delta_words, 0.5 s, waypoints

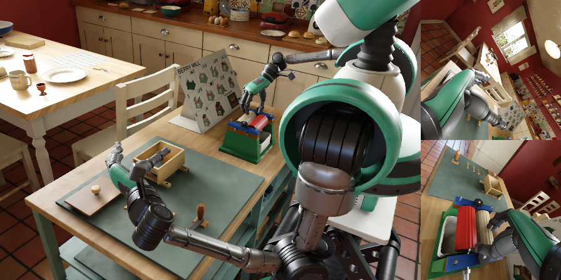R 200 585 1195, -7 100 -5, -86 -9 -50, 42, tips 30 16 125, 24 73 125, 7 73 125, -10 41 66, -21 39 60. L -135 414 618, 23 -8 97, 96 -11 -24, 96, tips 15 12 123, 21 -106 124, 4 -106 125, -13 -107 122, -28 -104 102. Base. Camera 738, 3 52 85, 100 -5 0

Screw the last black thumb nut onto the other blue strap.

R right 12 down 1 away 27 tipleft 1 close 12t479513497m500500500l500500500 L left 2 down 1 away 3 tipaway 0 B500500501
